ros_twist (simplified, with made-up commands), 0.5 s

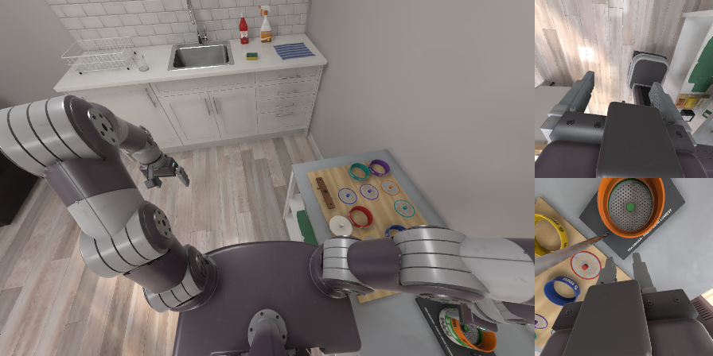R -53 -571 126, -9 -20 -98, -89 45 -1, 30. L 389 330 232, 0 0 -100, 0 -100 0, 94. Base. Camera 11 -6 802, 55 -3 -83, -6 -100 0

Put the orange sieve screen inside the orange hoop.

right_twist: {linear: {x: 0.233, y: -0.047, z: -0.014}, angular: {x: -0.04, y: -0.04, z: 0.58}}
right_gripper: {position: 0.030}
left_twist: {linear: {x: 0.001, y: 0.000, z: 0.000}, angular: {x: 0.00, y: 0.00, z: 0.00}}
left_gripper: {position: 0.094}
cmd_vel: {linear: {x: 0.000, y: 0.000}, angular: {z: 0.000}}
